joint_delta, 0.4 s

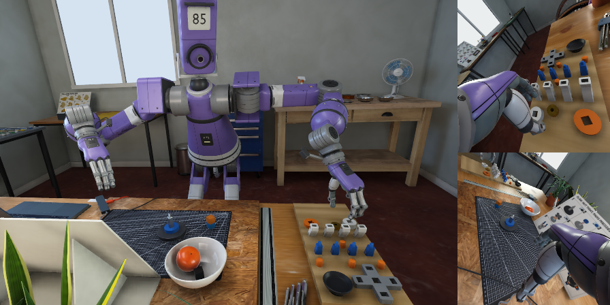R joints 41 62 6 129 82 -83 -8, 416 -258 171, 0 -1 -100, 70 71 -1, 96, tips 15 -12 123, 21 106 124, 4 106 125, -13 107 122. L joints 100 98 -91 119 43 -54 76, 415 477 75, 0 0 -100, -82 -57 0, 53, tips 15 -13 125, 24 -80 125, 7 -82 126, -10 -40 65. Torso joints 359. Base. Camera 1081 223 479, -94 -11 -32, -11 99 -4

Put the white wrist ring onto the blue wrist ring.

Rt500500500i500500500m500500500r500500500 L491497498466493492539500t500500500i500500500m500500500r500500500
